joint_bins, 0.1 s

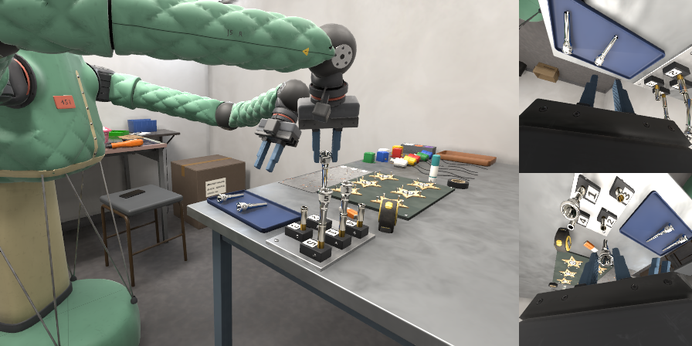R joints 103 42 -105 72 117 -75 112, 970 -300 978, 5 34 -94, -100 -5 -7, 26. L joints 76 12 -70 76 101 -87 123, 825 -178 920, -30 -45 -84, 87 -49 -5, 28. Torso joints 573. Camera 926 -948 1106, -14 96 -26, 99 15 2

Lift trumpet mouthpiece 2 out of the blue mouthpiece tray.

128 120 126 115 124 121 125 1 129 132 122 141 120 126 133 66 128
